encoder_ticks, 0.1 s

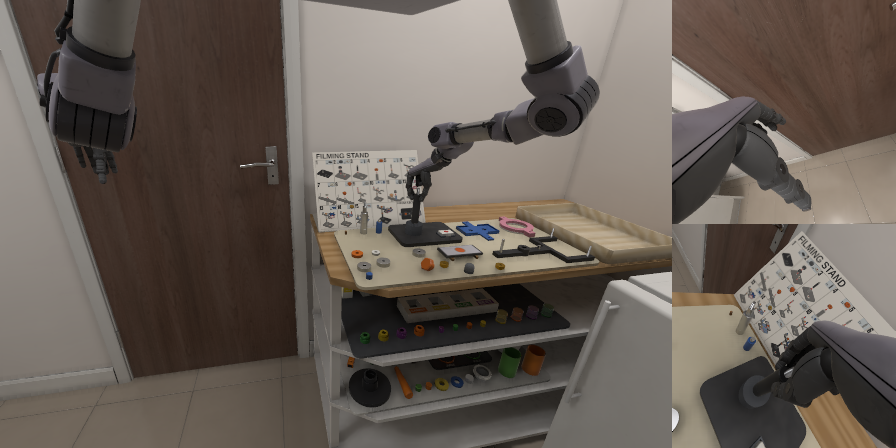R joints -17 36 96 46 -42 -17, 378 -443 156, -1 0 -100, 97 26 -1, 17, tips 14 30 124, 22 61 126, 5 62 125, -12 41 57, -27 39 52. L joints 21 21 79 22 -64 -4, 592 425 272, 0 0 -100, -100 0 0, 96, tips 15 12 123, 26 -105 124, 5 -106 125, -16 -106 122, -40 -102 103. Torso joints 788. Base. Camera -395 246 471, 83 -41 -38, -44 -90 1
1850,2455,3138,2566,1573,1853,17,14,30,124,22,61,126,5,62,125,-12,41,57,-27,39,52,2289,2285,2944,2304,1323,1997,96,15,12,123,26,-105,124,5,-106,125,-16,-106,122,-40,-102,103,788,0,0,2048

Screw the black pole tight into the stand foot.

1837,2360,3149,2209,1567,2278,2,17,49,118,21,51,123,5,54,122,-11,41,57,-27,39,51,2289,2284,2944,2303,1323,1998,96,15,12,123,26,-105,124,5,-106,125,-16,-106,122,-40,-102,103,788,0,0,2048
